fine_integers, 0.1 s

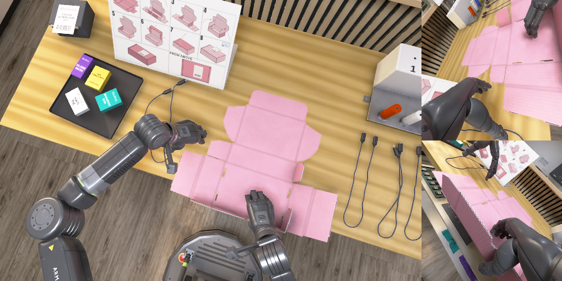R 394 -6 876, 4 1 -100, 91 41 4, 72, tips 15 3 124, 21 90 125, 4 89 125, -13 91 122, -27 92 108. L 527 259 918, -13 16 -98, -62 76 20, 96, tips 15 12 123, 21 -106 124, 4 -106 125, -13 -107 122, -28 -104 102. Base. Camera 369 112 1823, 21 8 -97, 31 -95 -1
39381,-618,87552,16856,26194,464,7170,1512,302,12442,2119,9004,12514,431,8940,12500,-1275,9081,12157,-2717,9163,10833,52655,25879,91837,10340,-28790,-2959,9600,1531,1218,12304,2101,-10575,12420,416,-10614,12535,-1253,-10686,12156,-2813,-10439,10221,0,0,0

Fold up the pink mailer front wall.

39415,-805,86677,16923,26313,164,7333,1415,426,12456,2125,9017,12514,384,9404,12608,-1279,9066,12157,-2725,9269,10825,52760,25858,91788,10345,-28786,-2969,9600,1553,1153,12334,2108,-10568,12423,422,-10620,12530,-1253,-10687,12155,-2813,-10439,10221,3,4,-3
